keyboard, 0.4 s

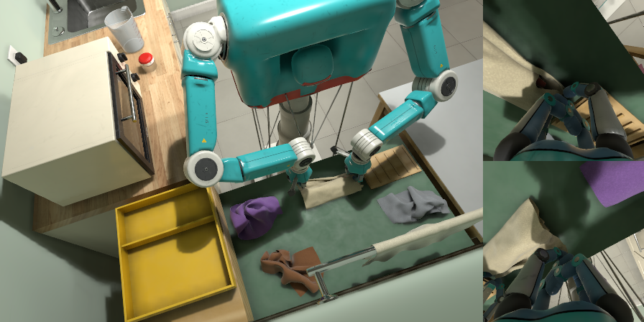R 71 967 414, 1 100 0, -42 0 91, 0, tips 0 -1 117, -17 0 79, 0 9 122, 11 0 102. L 275 1009 451, 1 100 -1, -23 1 97, 10, tips 0 9 116, -17 0 77, 0 -14 122, 11 0 99. Base. Camera 1773, -12 88 46, 99 14 0

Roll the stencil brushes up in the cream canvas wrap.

R> thumb 0 -1 2 L> x10 thumb 0 -4 -1 middle 0 3 -1
